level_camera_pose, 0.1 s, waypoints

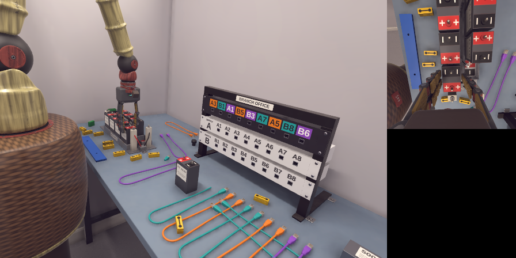R -268 342 942, 0 100 0, 78 0 63, 55. Base. Camera 440, 3 33 94, 100 -9 0
R433586486500600500578500563055 B500500500

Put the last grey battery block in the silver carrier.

R433581486500600501577499564064 B501500500
